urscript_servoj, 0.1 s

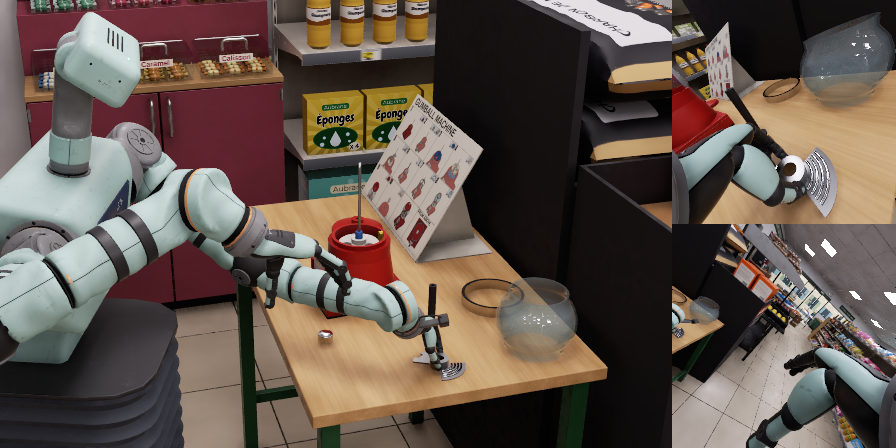R joints 47 105 -8 121 115 -73 58, 469 -308 410, 19 13 -97, 96 16 21, 81, tips 13 -10 103, 18 89 104, 3 90 105. L joints 59 2 -13 47 6 -103 149, 668 166 18, 38 -4 -93, -11 -99 0, 18, tips 13 -17 104, 13 -59 105, 5 -37 60. Torso joints 206. Base. Camera 590 -1439 1037, -7 90 -42, 100 7 0
servoj([0.8266, 1.8309, -0.1385, 2.1063, 2.0020, -1.2689, 1.0135]) # right
rq_move(0) # right
set_thumb([0.013, -0.010, 0.103]) # right
set_index([0.018, 0.089, 0.104]) # right
set_middle([0.003, 0.090, 0.105]) # right
servoj([1.0297, 0.0314, -0.2314, 0.8283, 0.1126, -1.8046, 2.6027]) # left
rq_move(199) # left
set_thumb([0.013, -0.017, 0.104]) # left
set_index([0.013, -0.059, 0.105]) # left
set_middle([0.005, -0.037, 0.060]) # left
set_torso([0.206])
set_base([0.000, 0.000, 0.0000])

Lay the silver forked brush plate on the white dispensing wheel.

servoj([0.8245, 1.8334, -0.1369, 2.1071, 2.0026, -1.2666, 1.0130]) # right
servoj([1.0062, 0.0361, -0.2058, 0.9407, 0.1310, -1.8727, 2.5505]) # left
rq_move(246) # left
set_thumb([0.013, -0.028, 0.102]) # left
set_index([0.014, -0.047, 0.102]) # left
set_middle([0.005, -0.037, 0.058]) # left
set_base([0.000, 0.000, -0.0004])
